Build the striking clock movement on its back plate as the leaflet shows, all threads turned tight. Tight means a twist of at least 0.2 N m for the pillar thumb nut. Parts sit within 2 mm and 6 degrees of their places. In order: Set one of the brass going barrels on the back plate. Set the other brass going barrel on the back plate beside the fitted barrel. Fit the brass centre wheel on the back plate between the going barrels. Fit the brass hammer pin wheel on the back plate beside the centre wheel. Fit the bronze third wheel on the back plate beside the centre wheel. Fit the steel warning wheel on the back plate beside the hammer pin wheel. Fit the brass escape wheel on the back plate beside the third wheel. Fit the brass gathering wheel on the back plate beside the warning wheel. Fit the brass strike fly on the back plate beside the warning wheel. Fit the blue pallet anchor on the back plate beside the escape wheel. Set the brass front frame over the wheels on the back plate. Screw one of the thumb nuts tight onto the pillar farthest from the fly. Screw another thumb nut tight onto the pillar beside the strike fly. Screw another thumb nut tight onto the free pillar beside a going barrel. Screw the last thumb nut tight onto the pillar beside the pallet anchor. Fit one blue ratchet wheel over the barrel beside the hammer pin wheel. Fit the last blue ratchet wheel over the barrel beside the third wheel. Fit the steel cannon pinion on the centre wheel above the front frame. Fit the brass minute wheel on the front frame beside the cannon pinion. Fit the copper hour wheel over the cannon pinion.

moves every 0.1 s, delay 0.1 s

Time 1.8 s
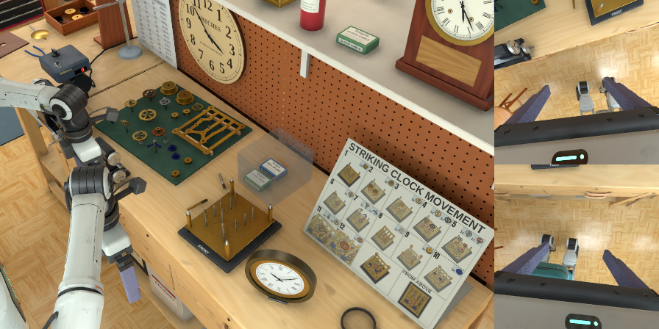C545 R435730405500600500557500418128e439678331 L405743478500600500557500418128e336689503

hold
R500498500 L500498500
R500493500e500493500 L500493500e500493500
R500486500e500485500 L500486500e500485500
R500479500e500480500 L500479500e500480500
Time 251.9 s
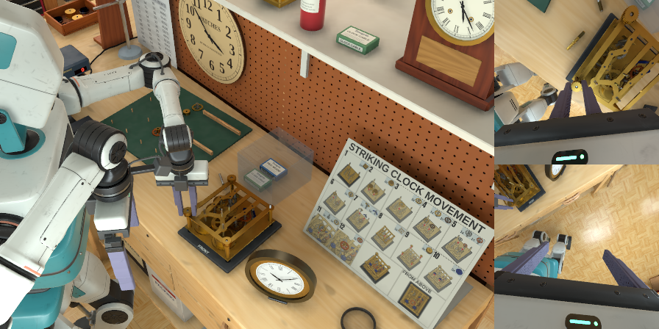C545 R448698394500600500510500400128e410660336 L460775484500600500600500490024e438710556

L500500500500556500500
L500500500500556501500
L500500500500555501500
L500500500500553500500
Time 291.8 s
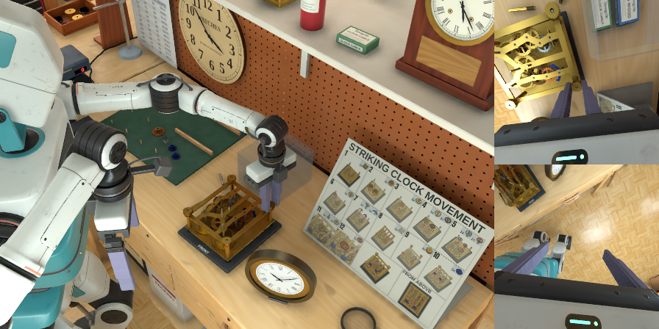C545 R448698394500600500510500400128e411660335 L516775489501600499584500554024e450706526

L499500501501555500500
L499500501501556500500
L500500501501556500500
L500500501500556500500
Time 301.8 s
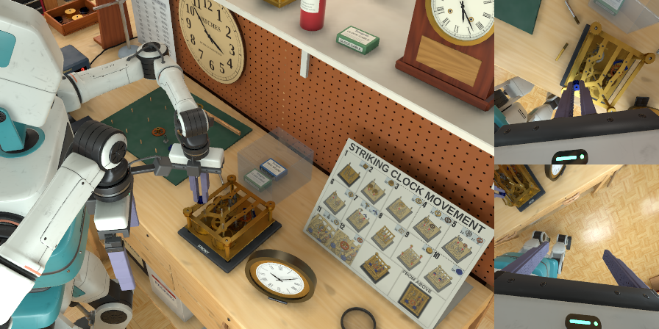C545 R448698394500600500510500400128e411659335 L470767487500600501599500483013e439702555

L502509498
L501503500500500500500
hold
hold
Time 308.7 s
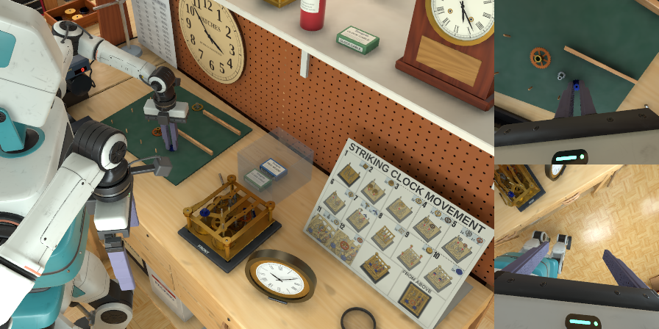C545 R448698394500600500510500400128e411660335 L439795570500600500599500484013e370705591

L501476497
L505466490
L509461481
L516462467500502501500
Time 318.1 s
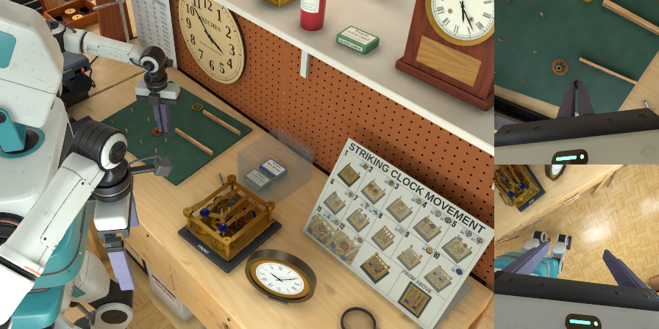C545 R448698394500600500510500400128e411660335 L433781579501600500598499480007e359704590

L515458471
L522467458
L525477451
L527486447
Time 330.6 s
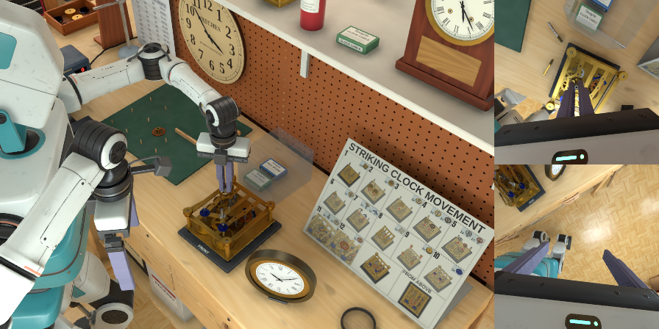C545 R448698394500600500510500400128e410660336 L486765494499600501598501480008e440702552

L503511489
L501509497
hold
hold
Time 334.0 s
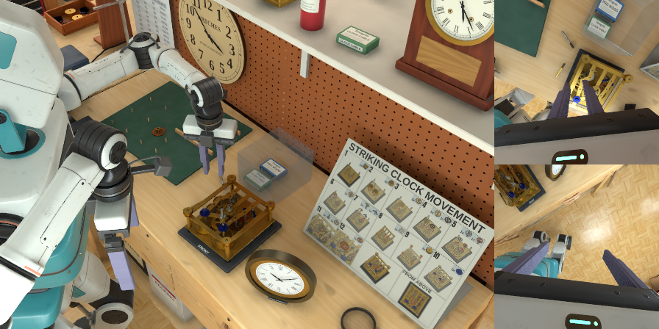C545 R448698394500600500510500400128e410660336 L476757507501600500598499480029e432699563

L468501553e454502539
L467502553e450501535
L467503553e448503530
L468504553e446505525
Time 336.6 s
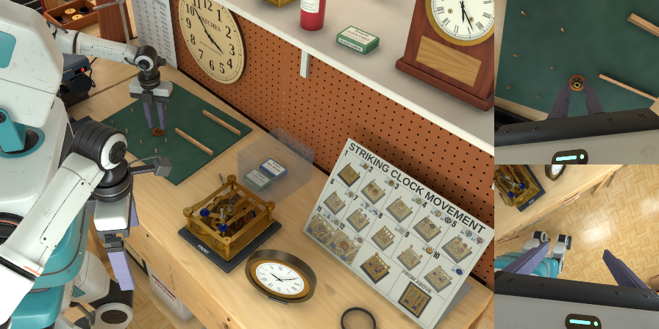C545 R448698394500600500510500400128e410660335 L425791591500600500598500480029e353703589

L500507500
hold
hold
L500500500500500500477
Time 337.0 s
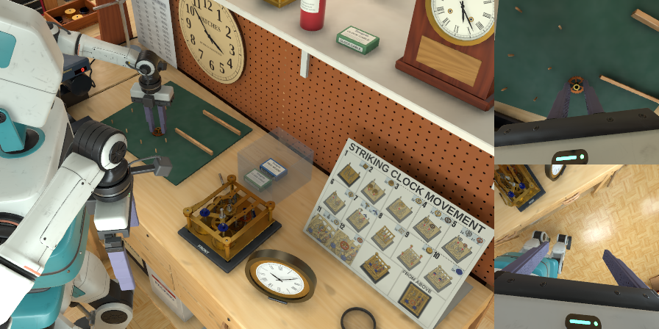C545 R448698394500600500510500400128e410660335 L425794591500600500598500480029e354703589

hold
hold
hold
hold
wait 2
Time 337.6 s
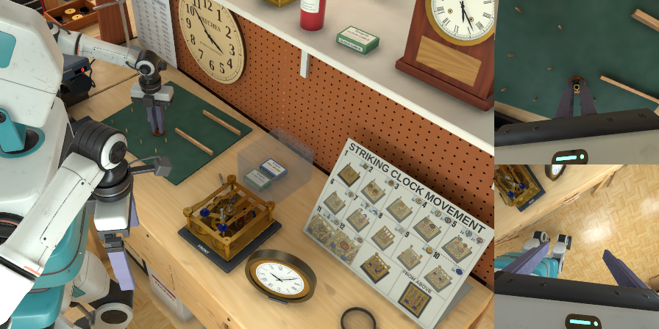C545 R448698394500600500510500400128e410660335 L425794591500600500598500480013e354703589

hold
L500489500
L501476498
L505464491
L510458482
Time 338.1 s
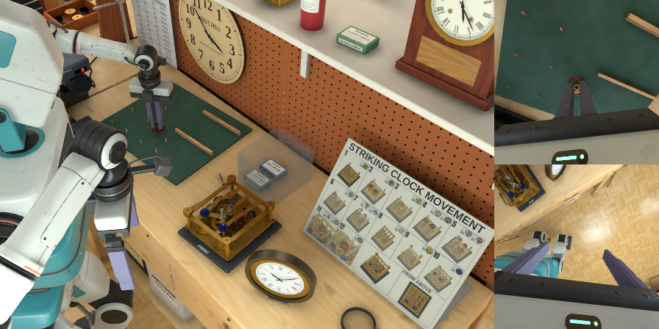C545 R448698394500600500510500400128e410660335 L425788590500600500598500480013e352703588

L516459468
L523464457
L527472450
L528479447
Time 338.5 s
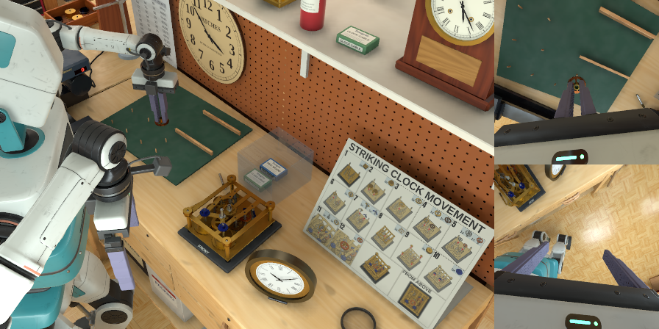C545 R448698394500600500510500400128e410660335 L433771575500600501598500480013e358703590

L529484445
Re500500500 L530488444e555498499
L530492443e558495494
L530493443
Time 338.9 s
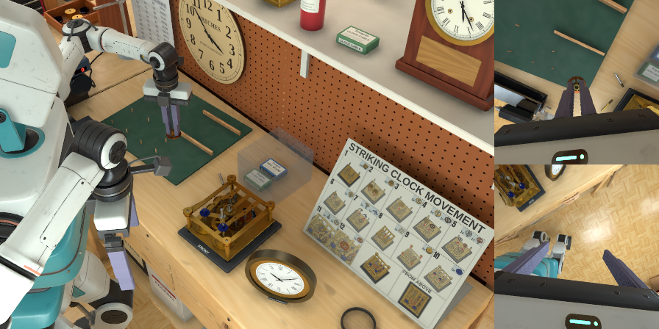C545 R448698394500600500510500400128e410660335 L446764551500600501598500480013e380704591

L530496443
L530498443
L530499443
L530499442e554496466
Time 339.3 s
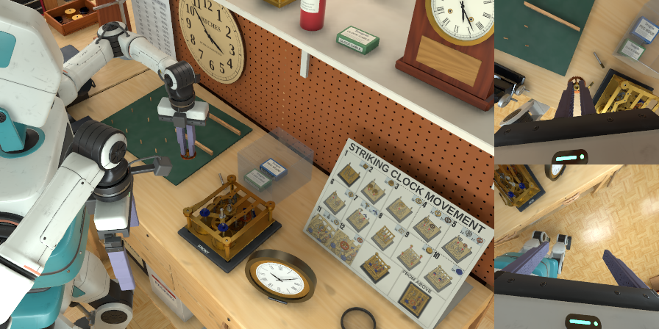C545 R448698394500600500510500400128e410659335 L459763526499600501598501481013e407702583

L530500442e549494463
L530500443
L530500444
L529500446
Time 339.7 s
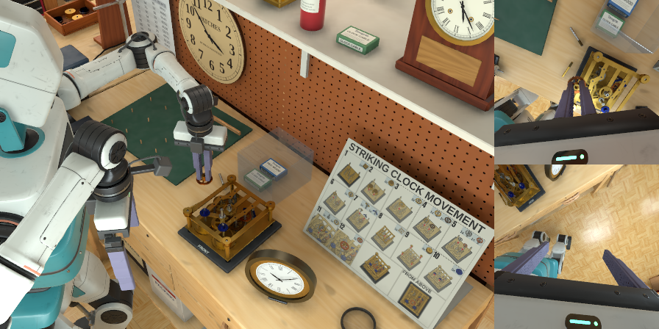C545 R448698394500600500510500400128e410659335 L472762501499600501598501481013e430700566

L525500453
L521502463
L513507478
L506511492
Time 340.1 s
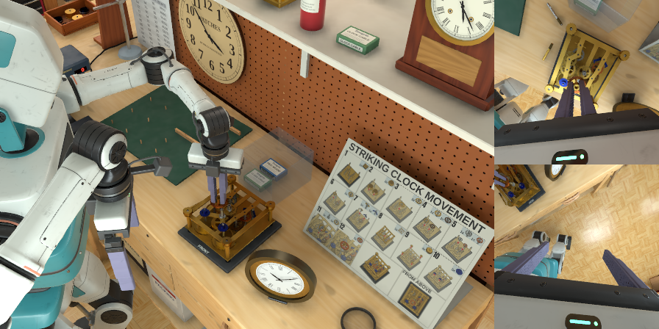C545 R448698394500600500510500400128e410659335 L482763483499600500598501481013e443700547

L502508499
hold
hold
hold
L501501501
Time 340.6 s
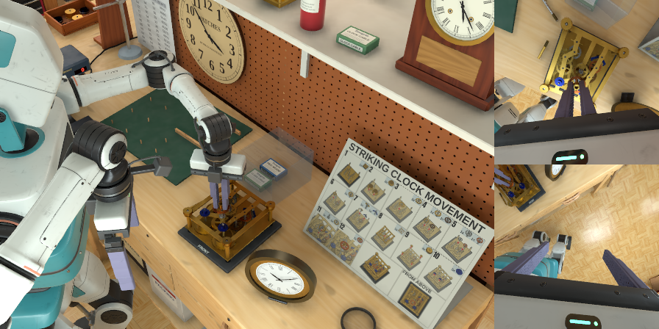C545 R448698394500600500510500400128e410659335 L483766482500600500598500480013e444702546

L501502501
L501504501500496500500
L501505501500491500500
L501505501500491500500
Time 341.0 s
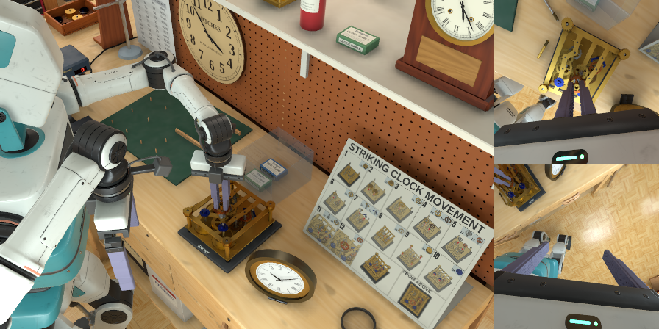C545 R448698394500600500510500400128e410659335 L483767482500600500599500485013e444702546

L499504500500500500500
L497502499500510500500
L499502499500516500500
L502502499500515500500
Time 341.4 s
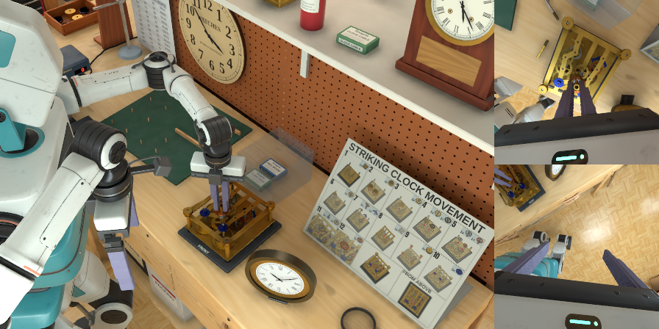C545 R448698394500600500510500400128e410659335 L483768482500600500598500480013e443703546

L501500500500503500500
L499499502500490500500
L499499500500485500500
L499500498500486500500
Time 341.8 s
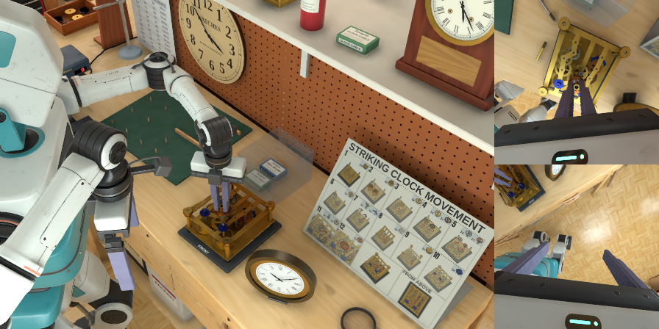C545 R448698394500600500510500400128e410660335 L483768482500600500598500481013e443703546

L500501498501497500500
L500501500500508500500
L500503501500509500500
L500505501
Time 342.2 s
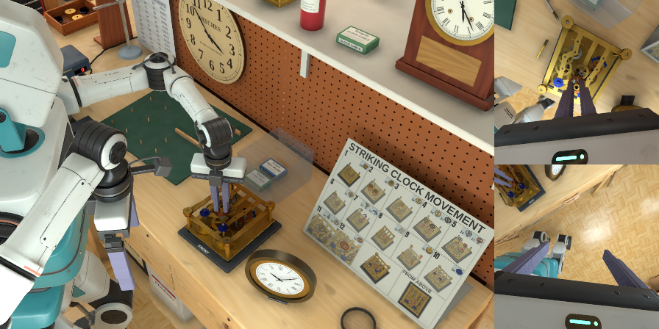C545 R448698394500600500510500400128e410659335 L483769482500600500598500482013e444703545

L500506500
L500505500
L500505500
L500506500
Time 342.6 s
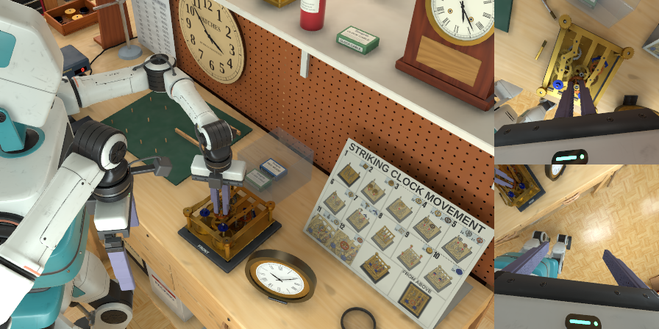C545 R448698394500600500510500400128e410659335 L483771482500600500598500480013e444704545

L501506500
L500505500
L500504500
hold
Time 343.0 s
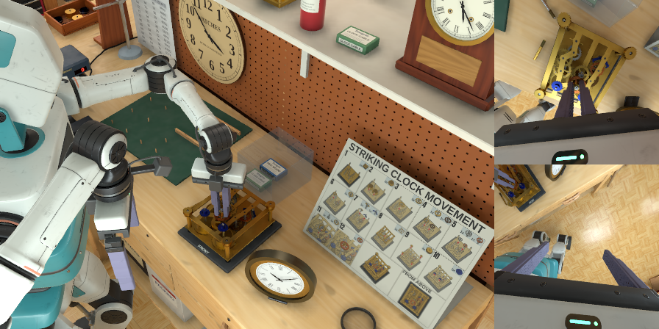C545 R448698394500600500510500400128e410659335 L483774482500600500598500480013e444706545

hold
hold
L500501500500500500510
L500501500500500500507
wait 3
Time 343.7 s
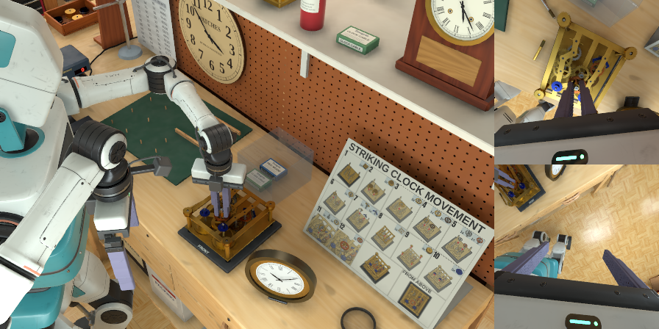C545 R448698394500600500510500400128e410659335 L483774482500600500598500480022e444706546

hold
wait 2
L500491500
L500481500500500500540
L499472500500500500540
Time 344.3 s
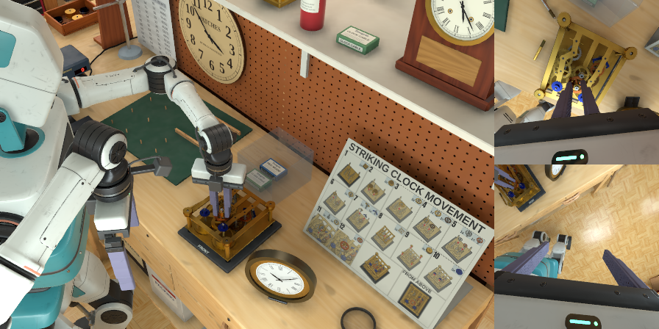C545 R448698394500600500510500400128e410660335 L483773482500600500598500480020e444705546

L498467501500500500540
L495465502500500500540
L492465502500500500540
L487469504500500500540
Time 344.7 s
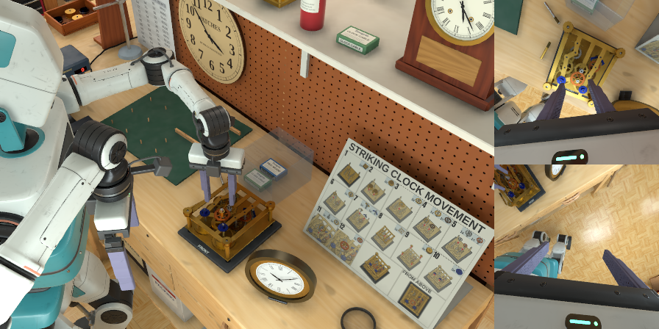C545 R448698394500600500510500400128e410659335 L482759482500600500598500480060e443699546

L483475505500500500540e494484508
L483487505500500501540
L486497504500500501540
L492502502500500501540
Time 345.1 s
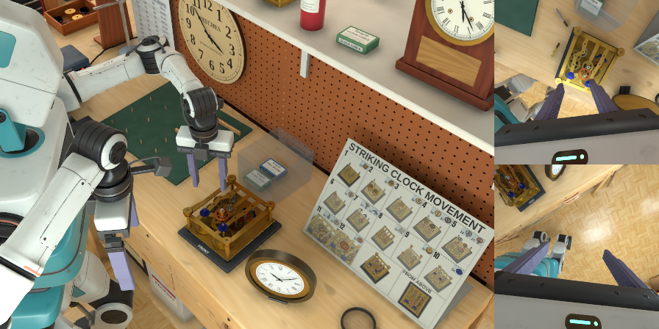C545 R448698394500600500510500400128e410660335 L476749484501600500598499480060e441693550

L497501501500500500540
L500500500500500500526
hold
hold
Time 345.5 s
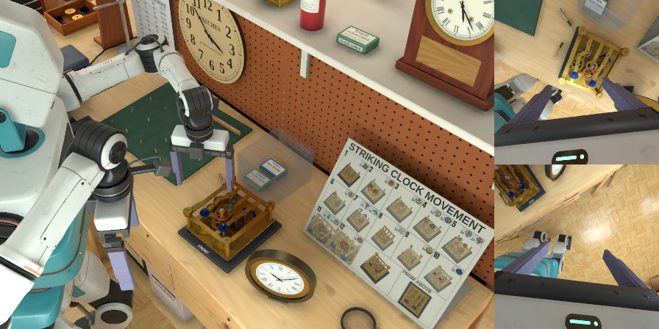C545 R448698394500600500510500400128e410660335 L473749485500600500598500480120e440693551

hold
hold
hold
hold
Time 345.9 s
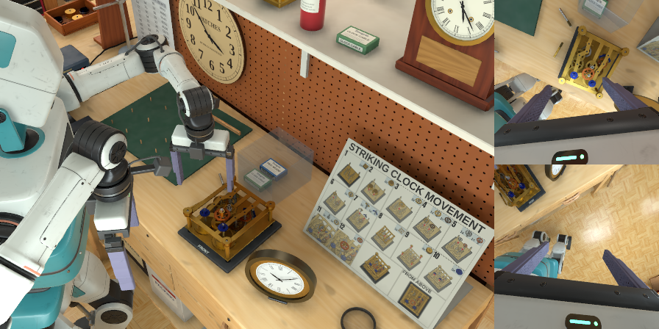C545 R448698394500600500510500400128e410660335 L473749485500600500598500480120e440693551

hold
hold
hold
hold
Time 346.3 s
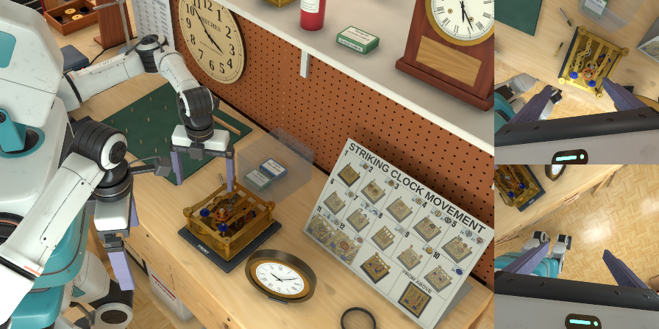C545 R448698394500600500510500400128e410660335 L474749485500600500598500480120e440693551

done
